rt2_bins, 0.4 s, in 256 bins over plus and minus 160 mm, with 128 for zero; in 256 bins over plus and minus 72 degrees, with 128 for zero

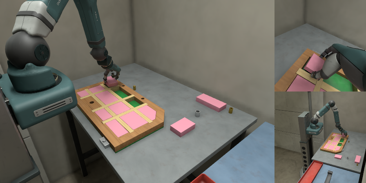R 478 229 68, -8 38 -92, 99 -11 -13, 36, tips 14 11 125, 16 80 126, 7 44 67. Base. Camera -65 -625 524, 58 66 -48, 74 -67 -5

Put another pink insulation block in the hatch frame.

0 128 136 121 130 127 128 198 128 128 128 128 128 128 128 128 128 128 128 128
